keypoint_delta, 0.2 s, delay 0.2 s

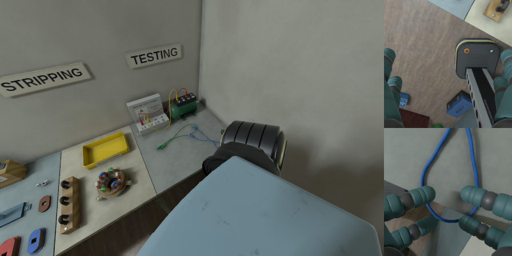R 203 650 394, -20 97 13, 55 0 84, 22, tips 19 -19 109, 19 19 109, -19 19 109, -19 -19 110. L -522 372 -105, 0 100 0, 55 0 84, 112, tips 19 66 131, 19 -66 131, -19 -66 131, -19 66 131. Base. Head -57 49. Camera 663, 0 76 65, 100 0 0

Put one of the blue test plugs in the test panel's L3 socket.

R481471517500499500500500500t500499500i500500500m500500500r500500499 L500500500 B500500500
